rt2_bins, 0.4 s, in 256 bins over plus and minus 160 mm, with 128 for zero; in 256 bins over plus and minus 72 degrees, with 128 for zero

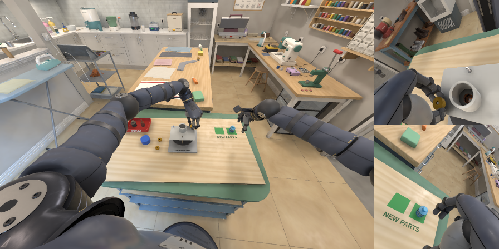R 667 -67 163, 0 0 -100, 97 26 0, 59, tips 14 9 124, 24 84 126, 6 83 125, -10 40 66, -21 39 59. L 590 190 132, 0 -1 -100, 53 85 -1, 15, tips 15 -33 124, 24 -63 125, 6 -63 125, -10 -42 56, -22 -42 51. Base. Head 22 46. Camera 125 31 646, 65 26 -72, 38 -93 0

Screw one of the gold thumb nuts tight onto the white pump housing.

0 128 128 128 128 128 128 99 128 128 128 128 128 128 128 128 128 128 128 128 128 128 128 128 127 129 128 128 102 254 128 128 128 128 128 128 128 128 128 128 128 128 128 128 128 128 128 128 128 128
